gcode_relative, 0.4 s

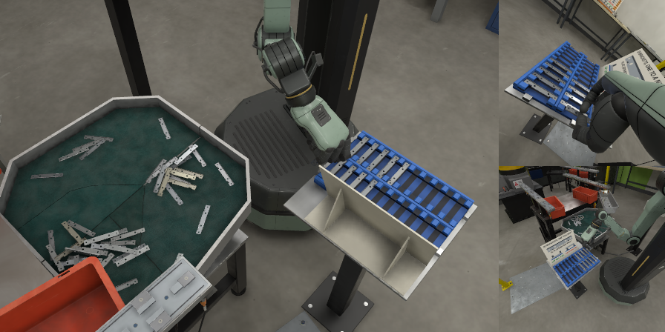R 172 413 127, -2 2 -100, -29 96 2, 0, tips 22 42 129, 25 68 131, 8 54 76, -13 51 67. Base. Camera 620 923 1010, -26 -52 -81, -89 45 -1

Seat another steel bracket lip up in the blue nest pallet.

G91 G1 X-45.5 Y77.3 Z0.4 A0.2 B0.1 C2.8 S0.3
